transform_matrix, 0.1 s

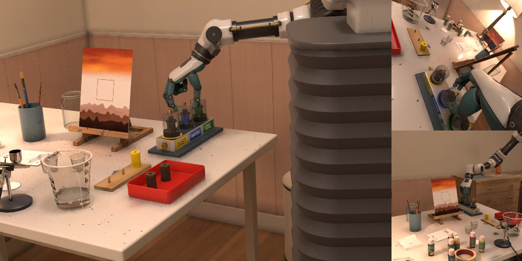R 422 -457 840, -1 0 -100, 99 16 -1, 39, tips 14 19 124, 24 74 126, 6 74 125, -10 40 61, -21 40 55. Base. Camera 205 1306 1338, 10 -95 -31, -99 -9 -6
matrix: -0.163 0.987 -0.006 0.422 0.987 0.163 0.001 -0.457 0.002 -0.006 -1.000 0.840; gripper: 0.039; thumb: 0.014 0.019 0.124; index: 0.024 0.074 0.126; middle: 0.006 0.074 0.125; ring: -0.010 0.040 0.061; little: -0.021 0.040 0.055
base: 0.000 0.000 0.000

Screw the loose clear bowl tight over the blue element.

matrix: 0.176 0.984 -0.007 0.423 0.984 -0.176 0.001 -0.456 0.000 -0.007 -1.000 0.840; gripper: 0.025; thumb: 0.017 0.039 0.120; index: 0.022 0.061 0.123; middle: 0.006 0.064 0.122; ring: -0.010 0.040 0.059; little: -0.021 0.040 0.053
